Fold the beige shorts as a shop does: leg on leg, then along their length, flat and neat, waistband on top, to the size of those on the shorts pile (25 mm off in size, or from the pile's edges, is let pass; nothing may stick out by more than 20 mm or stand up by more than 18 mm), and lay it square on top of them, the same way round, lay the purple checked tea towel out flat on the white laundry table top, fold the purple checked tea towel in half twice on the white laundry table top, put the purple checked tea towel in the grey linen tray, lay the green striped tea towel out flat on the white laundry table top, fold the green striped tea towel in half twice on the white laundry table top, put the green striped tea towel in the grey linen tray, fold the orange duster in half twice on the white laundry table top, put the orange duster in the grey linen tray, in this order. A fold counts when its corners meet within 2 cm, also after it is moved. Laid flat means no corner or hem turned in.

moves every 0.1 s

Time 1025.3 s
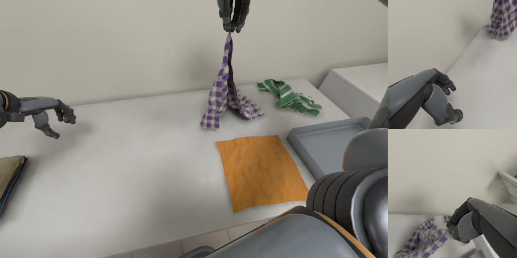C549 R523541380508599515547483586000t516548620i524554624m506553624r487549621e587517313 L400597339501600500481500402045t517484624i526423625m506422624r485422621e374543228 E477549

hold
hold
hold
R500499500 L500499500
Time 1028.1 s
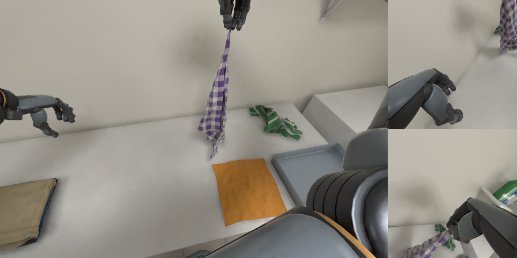C549 R524540380508599515547483586000t516548620i524554624m506553624r487549621e587517313 L400596339501600500481500402045t517484624i526423625m506422624r485422621e374543227 E477549

R500480500e499480500 L500480500e500480500
R500481500e500481500 L500481500e500481500
R500484499e500481500 L500484499e500482500
R500489499e501484500 L500489499e500484500
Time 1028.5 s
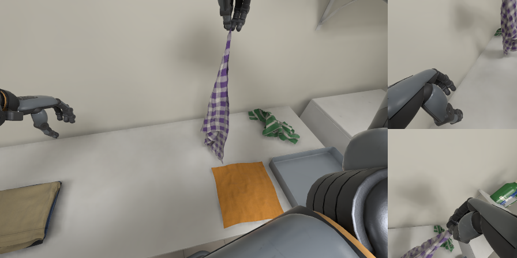C549 R523541380508599515547483586000t516548620i524554624m506553624r487549621e587517313 L400597339501600500481500402045t517484624i526423625m506422624r485422621e374543228 E477549

R500493500e500490500 L500493500e499491500
Le500496500
hold
hold
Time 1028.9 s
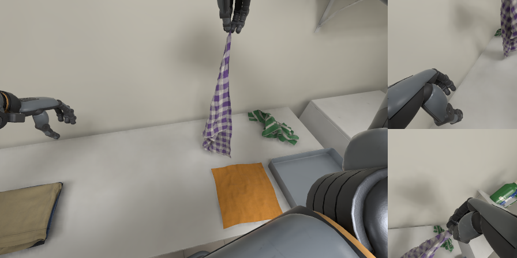C549 R523542380508599515547483586000t516548620i524554624m506553624r487549621e587516312 L400598339501600500481500402045t517484624i526423625m506422624r485422621e374542228 E477549

hold
hold
hold
hold
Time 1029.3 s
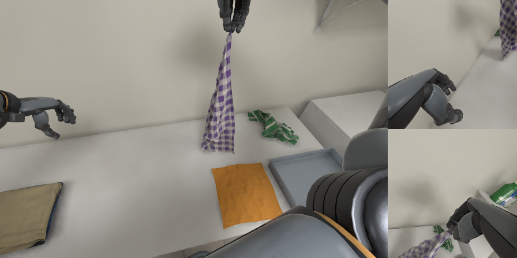C549 R523541380508599515547483586000t516548620i524554624m506553624r487549621e587516313 L400597339501600500481500402045t517484624i526423625m506422624r485422621e374542228 E477549

hold
hold
hold
hold
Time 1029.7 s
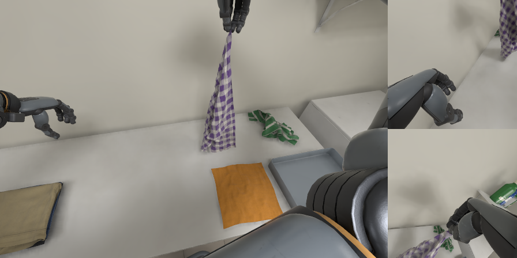C549 R523541380508599515547483586000t516548620i524554624m506553624r487549621e587516312 L400597339501600500481500402045t517484624i526423625m506422624r485422621e374542228 E477549

hold
hold
hold
hold
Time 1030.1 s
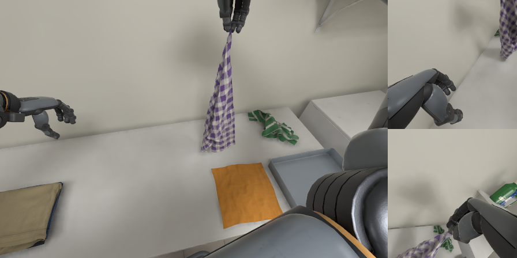C549 R523541380508599515547483586000t516548620i524554624m506553624r487549621e587516312 L400597339501600500481500402045t517484624i526423625m506422624r485422621e374542228 E477549

hold
hold
hold
hold
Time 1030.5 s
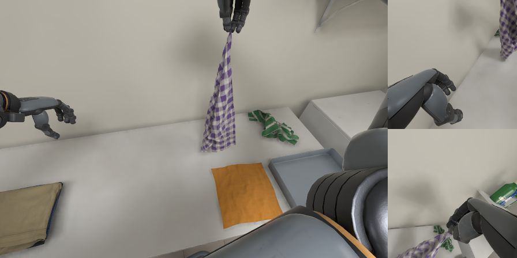C549 R523541380508599515547483586000t516548620i524554624m506553624r487549621e587516312 L400597339501600500481500402045t517484624i526423625m506422624r485422621e374542228 E477549

hold
hold
hold
hold
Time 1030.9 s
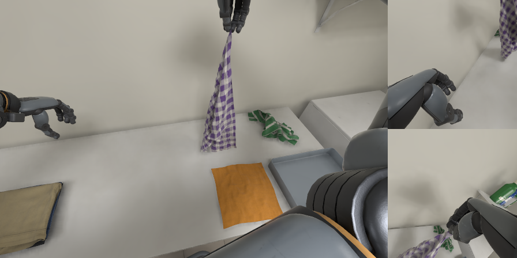C549 R523541380508599515547483586000t516548620i524554624m506553624r487549621e587516312 L400597339501600500481500402045t517484624i526423625m506422624r485422621e374542228 E477549

hold
hold
hold
hold
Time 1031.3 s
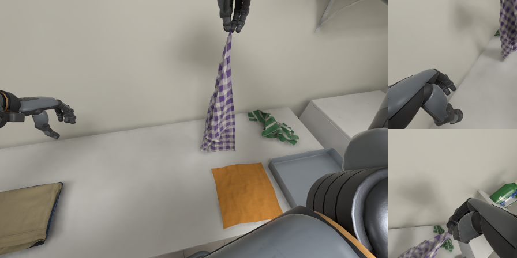C549 R523541380508599515547483586000t516548620i524554624m506553624r487549621e587516312 L400597339501600500481500402045t517484624i526423625m506422624r485422621e374542228 E477549

hold
hold
hold
hold
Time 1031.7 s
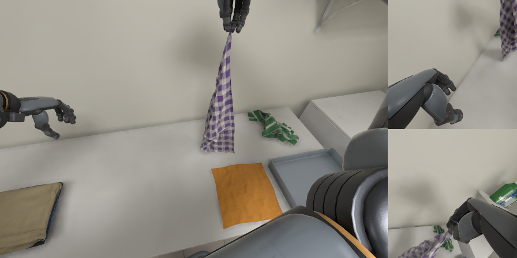C549 R523541380508599515547483586000t516548620i524554624m506553624r487549621e587516312 L400597339501600500481500402045t517484624i526423625m506422624r485422621e374542228 E477549

hold
hold
hold
R495499496501499499500
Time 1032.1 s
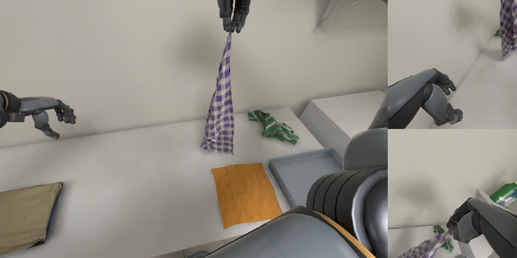C549 R523541380508599515547483586000t516548620i524554624m506553624r487549621e587516312 L400597339501600500481500402045t517484624i526423625m506422624r485422621e374542228 E477549

R489498491502497499500
R483497487503495499500
R479497483503493499500
R477497482503493499500
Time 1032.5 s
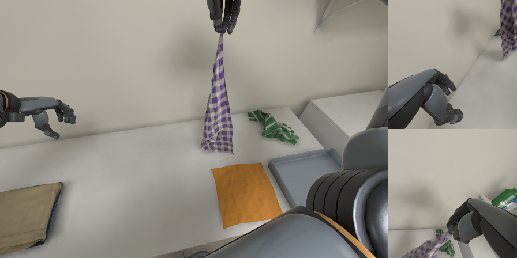C549 R515540374508598520539478589000t516548620i524554624m506553624r487549621e586515313 L400597339501600500481500402045t517484624i526423625m506422624r485422621e374542228 E477549

R477496482503493500500
R477496483503493500500
R477497483503493499500
R478497483504493499500
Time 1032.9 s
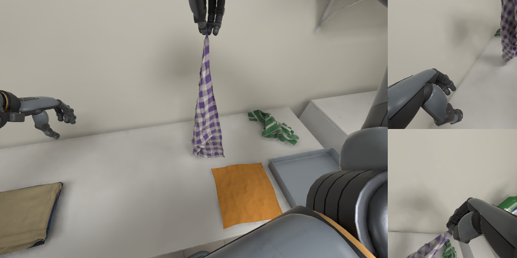C549 R505539367507596526529473592000t516548620i524554624m506553624r487549621e582514315 L400597339500600500481500402045t517484624i526423625m506422624r485422621e373542228 E477549

R478497482504493499500
R477497482503493499500i499485493
R477496482503493500500
R478496482503493500500
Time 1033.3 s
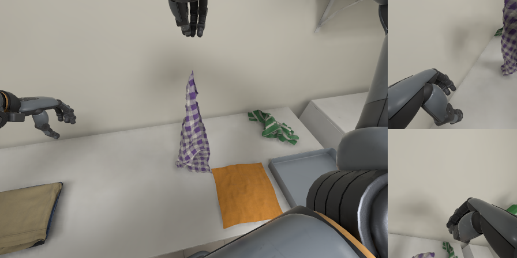C549 R495537359505595532519468593000t516549620i524554624m506552624r487549621e578512316 L400597339501600500481500402045t517484624i526423625m506422624r485422621e374542228 E477549

R478497483504493499500i499484493
R478498484504493499500
R486498490r500503500
hold
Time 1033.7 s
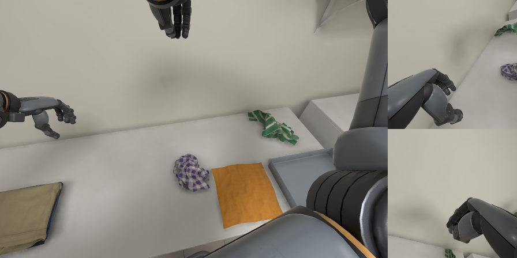C549 R488536354503593536512464592000t516549620i524554624m506552624r487549621e573510318 L400597339501600500481500402045t517484624i526423625m506422624r485422621e374542228 E477549

R501500500
Rt504516492i499484493
R501500500t502509496i499489496m500498499
Rt501501499i500494498m500501500
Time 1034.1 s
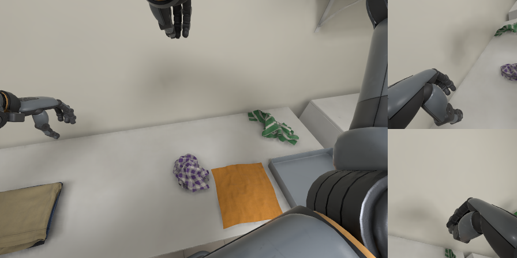C549 R488536354503593536512464593000t516548620i524554625m506552624r487552621e572510318 L400597339500600500481500402045t517484624i526423625m506422624r485422621e373542228 E477549

Rt500493502i500499500m500503501 E512500
Rt500493501i500499500 E535500
E557500
E562500
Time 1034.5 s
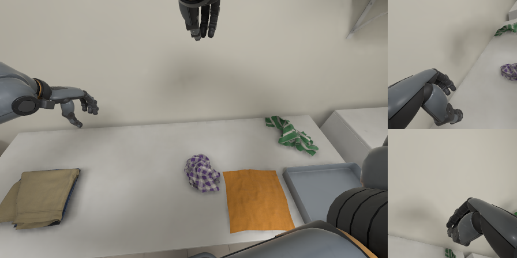C549 R507536354509593535526464590000t516541621i524554625m506555625r487552621e585510306 L418597353501600500466500406045t517484624i526423625m506422624r485422621e375542247 E486549

E546500
Rt500500501
Ri500499500m500499500
Rt501501501
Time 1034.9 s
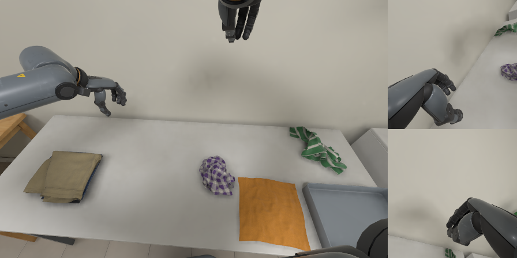C549 R521536352513593534537464586000t516541622i524554625m506554625r487552621e593510295 L433597362501600500455500411045t517484624i526423625m506422624r485422621e377542262 E493549

Ri500498499
hold
Rt501502500i500498499
Rt501505499i500497499m500499499
R500502500t502510497i500494497m500497498 L500502500
R500506500t501501500i500498499m500499500e500507500 L500507500e500507500
R500512500e500513500 L500512500e500513500
